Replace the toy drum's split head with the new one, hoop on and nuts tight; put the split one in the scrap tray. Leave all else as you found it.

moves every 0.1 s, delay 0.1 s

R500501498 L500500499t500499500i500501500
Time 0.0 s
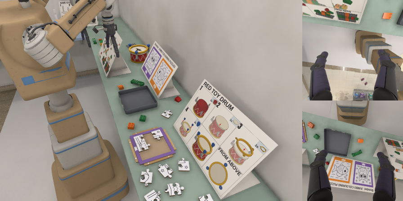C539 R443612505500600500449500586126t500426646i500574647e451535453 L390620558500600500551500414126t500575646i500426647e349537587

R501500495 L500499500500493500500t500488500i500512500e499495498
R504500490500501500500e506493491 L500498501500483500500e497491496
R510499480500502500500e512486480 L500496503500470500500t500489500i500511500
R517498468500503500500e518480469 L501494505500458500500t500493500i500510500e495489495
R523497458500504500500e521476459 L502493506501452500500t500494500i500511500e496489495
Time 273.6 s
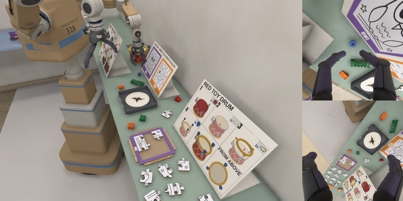C539 R440604458500600500558500582126t500406632i500594634e398524425 L473671562499600500593501464034t500526646i500475646e449575602

L499520501
L499510501
hold
hold
hold
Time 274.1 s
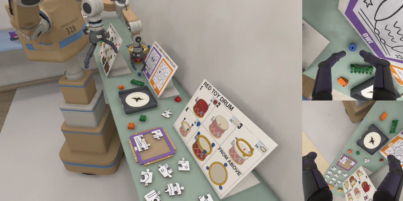C539 R440604458500600500558500582126t500406632i500594634e398524425 L473676562500600500593500463034t500526646i500475646e448579601

L500505501
L500510502
L499516502
L499520502
L500518502
L499513501
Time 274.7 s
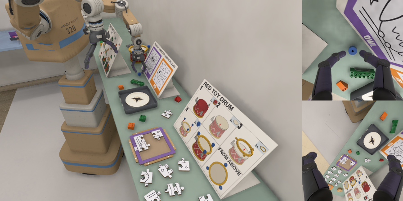C539 R440604458500600500558500582126t500406632i500594634e398524425 L473682563500600500593500463034t500526646i500475646e447583599

L499507500
hold
hold
hold
Lt500490500i500505500
hold
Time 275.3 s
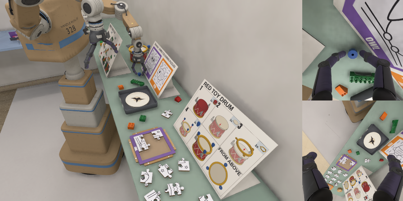C539 R440604458500600500558500582126t500406632i500594634e398524425 L473685563500600500593500463034t500526646i500475646e447585599

L500500501500499500500t500496500
Lt500497500i500505500
L499501500t500498499i500505498
L499501500500499500500t500491497i500511496
Lt500487495i500518493
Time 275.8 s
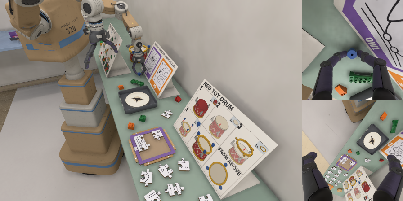C539 R440604458500600500558500582126t500406632i500594634e398524425 L473685563500600500593500464022t500518646i500480646e447585598

L499500501t500487495
L499495501i500518493
L499487501
L499476500
L499466501500498500500
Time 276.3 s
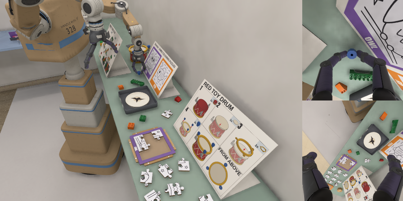C539 R440604458500600500558500582126t500406632i500594634e398524425 L473681563500600500594500465019t500516645i500480646e447584600

L497456508500490500500
L495450516500479500500e505465527
L493455527500466501500e501462533
L491465535500455501500e498467537
L490475540500448501500e495475540
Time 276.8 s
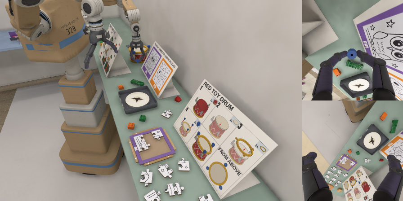C539 R440604458500600500558500582126t500406632i500594634e398524425 L471657572501600500600499510019t500516645i500481646e449565616

L489486542500446501500e492486540
L490493541500447501500e491490536
L489497541500446502500e489496537
L490499539500447501500e488500535
L489502540500447501500e485499536
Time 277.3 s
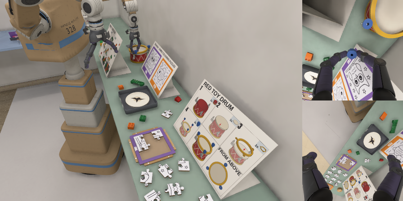C539 R440605458500600500558500582126t500406632i500594634e398524425 L466653594500600500548500588019t500516645i500481646e444561636

L490500540500447500500e483495534
L489500541500447501500e481499534
L490499540500447501500e480503532
L490501540500447501500e478504532
L489501540500447500500
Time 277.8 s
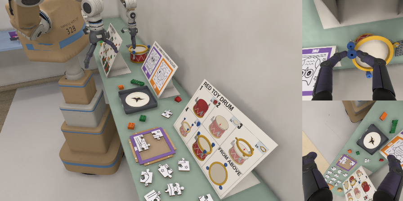C539 R440604458500600500558500582126t500406632i500594634e398524425 L462652612500600500465500594019t500516645i500481646e436561651

L489500540501447500500
L489500540501447500500
L490500539500447500500
L490500539500448500500
L490500539500448500500e474501518
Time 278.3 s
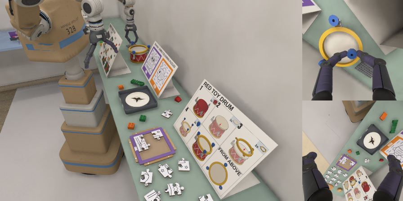C539 R440604458500600500558500582126t500406632i500594634e398524425 L457652633500600500403500525019t500516645i500481646e422564666

L491500535501454501500
L492501529501461500500
L494504518500475500500
L497506509500488500500
hold
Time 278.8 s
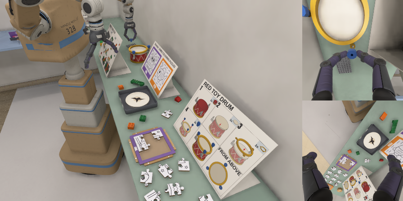C539 R440604458500600500558500582126t500406632i500594634e398524425 L453653648500600499409499459019t500516645i500481646e411566673

L499502500
hold
hold
L498504498
L497507497
L497511497
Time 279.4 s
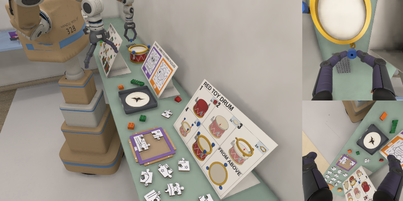C539 R440604458500600500558500582126t500406632i500594634e398524425 L453655648500600500409500458019t500516645i500481646e411566673

L498513498500499499500
L498512499
L499509500
hold
L499502500
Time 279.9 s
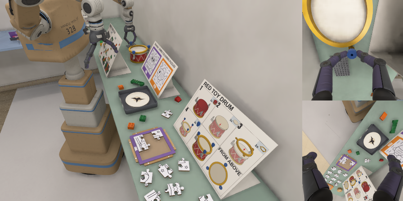C539 R440604458500600500558500582126t500406632i500594634e398524425 L452660648500600500410500457019t500516645i500481646e412568673

hold
hold
L500502499
L500504499
L499505500
L498504500500505500500
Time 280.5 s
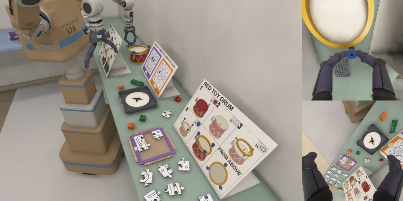C539 R440604458500600500558500582126t500406632i500594634e398524425 L452661648500600500410500457019t500516645i500481646e412568673

L499503500500525500500
L499502500500547500500
L499501499500559500500e502496500
L499501499500561500500
L500501499500561500500
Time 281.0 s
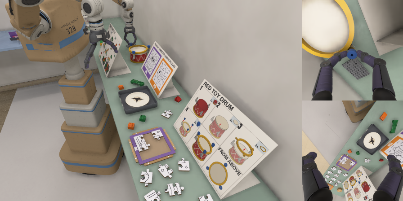C539 R440604458500600500558500582126t500406632i500594634e398524425 L452662648500600500406500534019t500517645i500481646e412568672

L500501499500560500500
L499501499500561500500e502496500
L499501499500562500500
L499501499500561500500
L499501500500561499500
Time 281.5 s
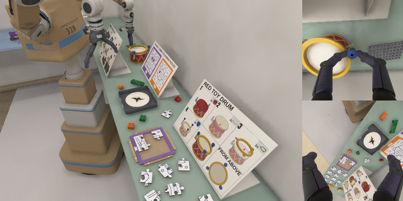C539 R440604458500600500558500582126t500406632i500594634e398524425 L452662648500600500487500599019t500517645i500481646e413567672

L499501500500561499500e500496498
L498501499500562500500
L498501499501562500500
L498501500500562500500
L499501500500562500500
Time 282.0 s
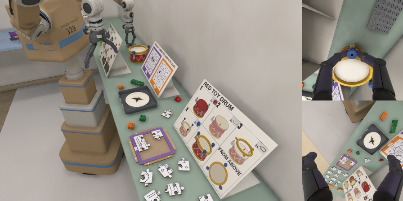C539 R440604458500600500558500582126t500406632i500594634e398524425 L452662647500600500576500565019t500517645i500481646e413566672

L499501500500561500500
L499501500500561500500
Re500500500 L499501500500560500500e499503501
L499501500500562499500
L499501501500561499500
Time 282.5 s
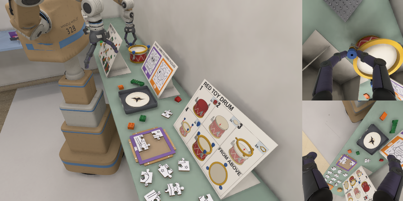C539 R440604458500600500558500582126t500406632i500594634e398524425 L452662647500600500592500462019t500517645i500481646e413566672

L499501501500562500500
L499501500500562500500
L499501500500560500500
L499501500500557499500
L499501500500538499500
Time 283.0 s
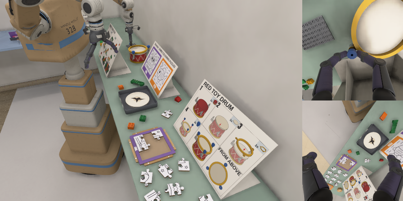C539 R440604458500600500558500582126t500406632i500594634e398524425 L452662648500600500508500400019t500517645i500481646e413566672

hold
L500501500500502500500
Lt500487495i500517494
Lt500490496i500513496
Lt500497499i500505499
Lt500501500i500499500
L499501500500499500500t500503500i500497500
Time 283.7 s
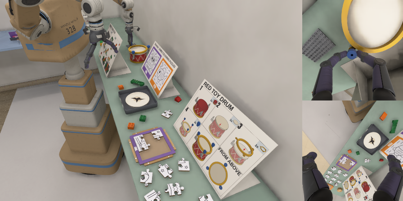C539 R440604458500600500558500582126t500406632i500594634e398524425 L452662648500600500485500401021t500517645i500480646e413566672

L499500500500495500500t500504500i500496500
L499499500500476500500
L499499499500456500500t500504500i500499500
L498500499500445500500t500503500
L499500500500442500500t500503500
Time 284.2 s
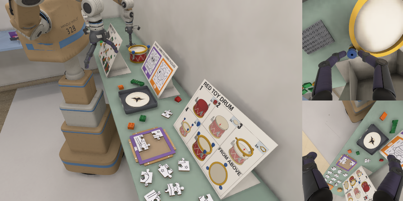C539 R440604458500600500558500582126t500406632i500594634e398524425 L452661648500600500518500402029t500522645i500476646e413567672

L499500500500443500500i500499500
L499501500500443500500
L499501499500443500500e501500500
L499500499500442500500
L499500499500442500500
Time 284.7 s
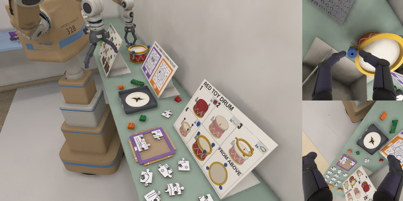C539 R440604458500600500558500582126t500406632i500594634e398524425 L452661648500600500594500466032t500524646i500476646e412568673

L499501500500441500500
L499501500500442500500
L499501500500442500500e502500500
L499500500500442500500
L499500499500443500500
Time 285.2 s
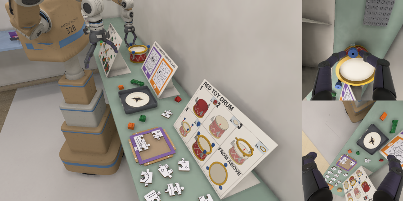C539 R440604458500600500558500582126t500406632i500594634e398524425 L452661648500600500569500572033t500525646i500475646e412569673

L499501500500443500500
L499501500500442500500
L499500500500441500500
L499500500500442500500e501499500
L499501500499443500500
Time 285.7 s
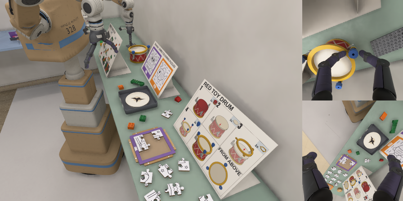C539 R440604458500600500558500582126t500406632i500594634e398524425 L452661648500600500482500598033t500525646i500475646e412570673

L499501499499443500500
L499501500500443500500
L499500500500443500500
L499501500500442500500e501500500
L499501500500441500500
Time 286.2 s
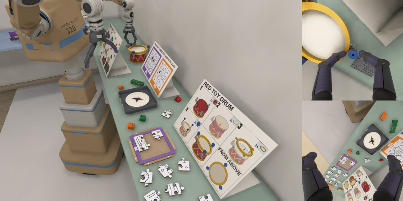C539 R440604458500600500558500582126t500406632i500594634e398524425 L452661648500600500403500524033t500525646i500475646e411571673

L500501499500443500500
L499502500500446500500
L499502500500465500500
hold
hold
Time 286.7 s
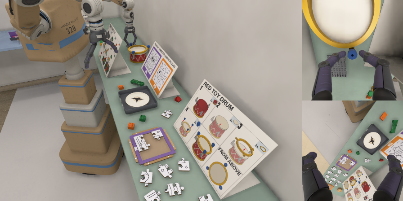C539 R440604458500600500558500582126t500406632i500594634e398524425 L452662648500600500416499446033t500525646i500475646e411572673

L499500499500500499500
hold
hold
L499500501t500496500i500504500
L499500502
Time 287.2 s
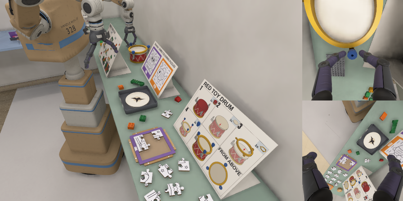C539 R440604458500600500558500582126t500406632i500594634e398524425 L452662647500600500417500444033t500525646i500475646e411572673

L499500501500501500500i500504500
L499501500t500496500i500504500
Li500504500
L499501500500505500500t500501500i500504500
L499500500501524500500t500499499i500503499
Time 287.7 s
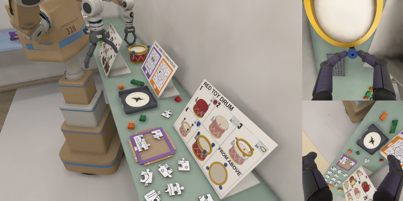C539 R440604458500600500558500582126t500406632i500594634e398524425 L452662648500600500416500445023t500520646i500480646e411572673

L499501500501544500500t500493498i500510497e503496499
L499501499500555500500t500487496i500516494
L499500499500558500500t500487496i500518493
L499500500500558500500t500487496i500518493
L499501500500558500500
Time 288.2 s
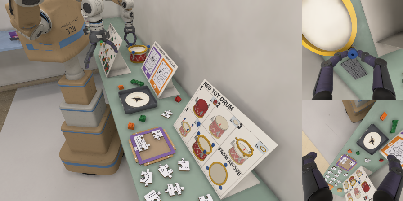C539 R440604458500600500558500582126t500406632i500594634e398524425 L452662648500600500401500516020t500518645i500482646e411571673

L499501500500557500500i500519493
L499500500500557500500e501495500
L499500500500558500500
L499501499500558500500
L499501499500557500500
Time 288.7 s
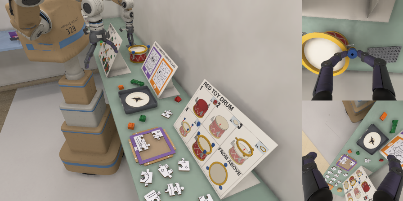C539 R440604458500600500558500582126t500406632i500594634e398524425 L452662648500600500465500594019t500518646i500482646e411570673

L499500499500557500500
L498501500500559500500
L498501500500559500500e502496500
L499501500500558499500
L499501500500558499500
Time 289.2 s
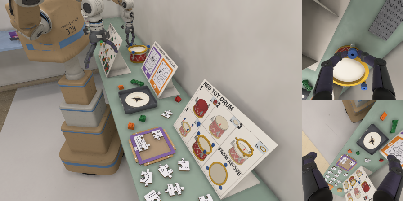C539 R440604458500600500558500582126t500406632i500594634e398524425 L452662648500600500563501578019t500518646i500482646e412569673

L499501500500558500500
L499501500501557500500
L499501500501557499500e501496500
L499500500500558500500
L499500500500558500500
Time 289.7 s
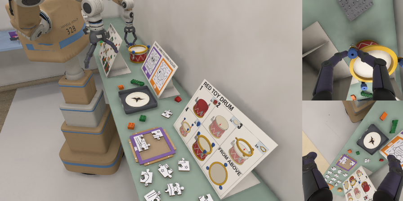C539 R440604458500600500558500582126t500406632i500594634e398524425 L452662648500600500599500484019t500518646i500482646e412568673

L499501500500557500500
L499501500500558500500
L499501500500558500500
L499501500500557500500e501494500
L499500500500554500500
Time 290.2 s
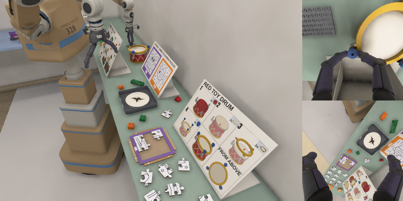C539 R440604458500600500558500582126t500406632i500594634e398524425 L452662648500600500536500407019t500518646i500482646e412568672

L499500499500534500500
L499501499499514500500
hold
hold
L499500500500499500500t500491497i500514495
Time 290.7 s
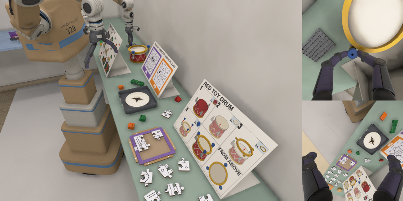C539 R440604458500600500558500582126t500406632i500594634e398524425 L452662648500600500485500401019t500518646i500482646e413566672

Lt500497499i500505499
Lt500501500i500499500
L499500499500495499500t500503500i500497500
L499499499500476500500t500505500i500495500
L499499500500456500500t500506500i500495500
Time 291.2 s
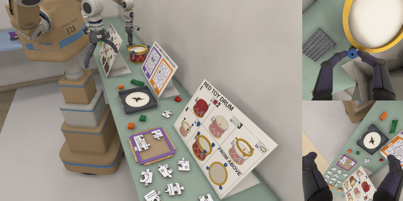C539 R440604458500600500558500582126t500406632i500594634e398524425 L452662648500600500488500401024t500520646i500480647e412566672

L499500500500446500500t500504500
L499500500501444500500i500498500
L499500500501443500500
L500500499500442500500e500498500
L499501499500444500500
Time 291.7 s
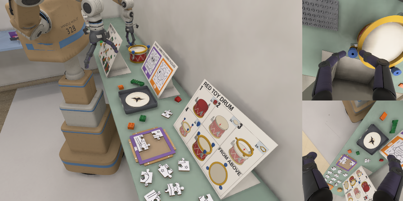C539 R440604458500600500558500582126t500406632i500594634e398524425 L452661648500600500572500430033t500525646i500475647e412568673

L499501499500445500500
L499501500500444500500
L499500500500443500500
L499500500500444500500
L499501500500443500500
